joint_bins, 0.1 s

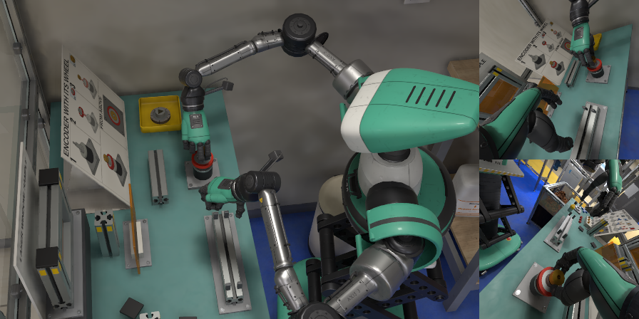R joints 115 49 -114 83 139 -72 -80, 512 -182 111, 0 -1 -100, -21 98 -1, 23, tips 14 28 124, 24 67 125, 6 65 124, -10 40 60, -21 40 54. L joints 100 51 -75 125 76 -77 46, 441 64 202, -1 0 -100, -87 50 0, 68, tips 15 -5 125, 24 -88 126, 6 -88 126, -10 -40 66, -21 -39 60. Torso joints 241. Base. Camera 437 942 1502, -2 -62 -78, -100 -2 4

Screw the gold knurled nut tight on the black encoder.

142 138 115 148 110 155 177 24 128 127 129 128 128 128 128 129 128 128 128 128 128 129 127 129 128 129 128 129 127 128 180 128 128 128 128 128 128 128 128 128 128 128 128 128 128 128 127 128 128 128
